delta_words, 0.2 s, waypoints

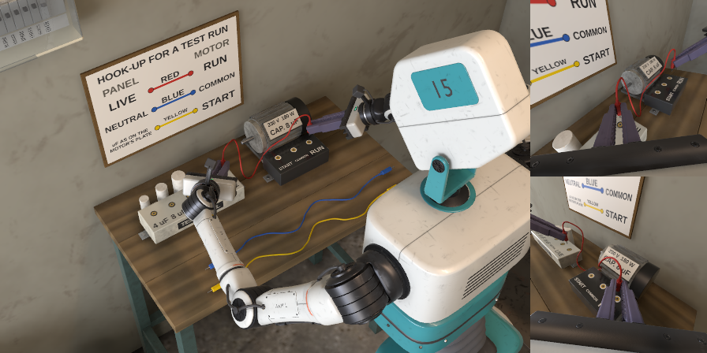R 105 1428 1487, -80 53 28, 33 0 94, 11. L -142 1434 1347, 16 43 89, 98 0 -18, 11. Camera 1545, -1 74 67, 100 2 0

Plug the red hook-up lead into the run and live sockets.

R down 5 away 1 tipaway 0 close 11 L right 1 down 6 away 1 close 11
